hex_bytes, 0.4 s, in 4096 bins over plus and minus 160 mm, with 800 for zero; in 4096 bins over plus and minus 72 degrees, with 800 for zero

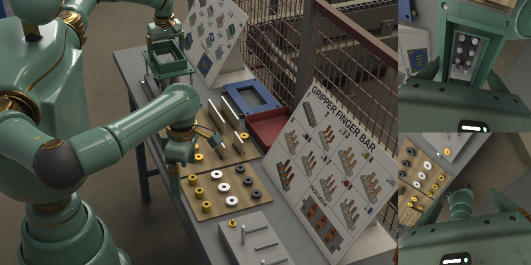R -56 822 907, -1 100 -1, -26 -1 -97, 110. L -134 887 1604, 1 100 -1, -94 1 -33, 98. Base. Camera 1041, -1 61 79, 100 2 0

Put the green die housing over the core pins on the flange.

8008008008008008000008097EE877800800800339800800800
